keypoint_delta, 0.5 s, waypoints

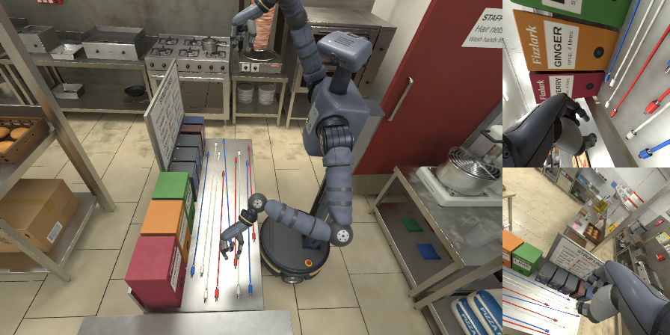R -15 279 898, 0 100 0, -100 0 7, 13, tips 15 27 124, 15 67 125, 6 43 74, -10 40 66, -22 39 60. L -21 846 394, 9 72 -69, 100 -5 7, 14, tips 15 -27 124, 16 -67 126, 6 -44 75, -10 -40 66, -21 -39 60. Base. Camera 1002, 4 70 72, 100 -6 0

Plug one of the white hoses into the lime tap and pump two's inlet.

R500500500495500500504500500t500500500i500500500m500500500l500500500 L499496514482492488491489491t500500499i500499500m500500500r501500500l500500500 B500500500
